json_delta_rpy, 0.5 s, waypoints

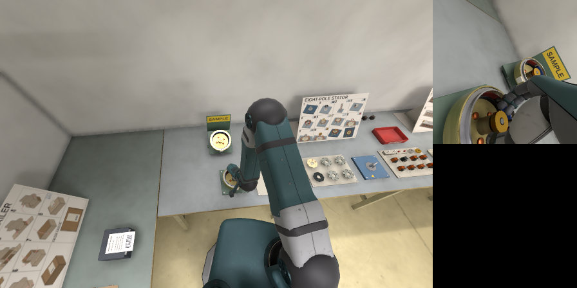R 428 193 880, 19 -14 -97, 72 69 4, 41, tips 15 19 124, 24 74 126, 7 75 125. Base. Head 14 55. Camera 10 191 1758, 56 14 -82, 24 -97 0

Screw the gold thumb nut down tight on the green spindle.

{"arm": {"position": {"x": -0.5, "y": 0.1, "z": -0.6}, "rotation": {"roll": -6.5, "pitch": -5.7, "yaw": 10.8}, "grip": 0.30, "thumb": {"thumb_x": 0.0, "thumb_y": 5.5, "thumb_z": 0.0}, "index": {"index_x": 0.0, "index_y": -9.4, "index_z": 0.0}, "middle": {"middle_x": 0.0, "middle_y": -7.6, "middle_z": 0.0}}}
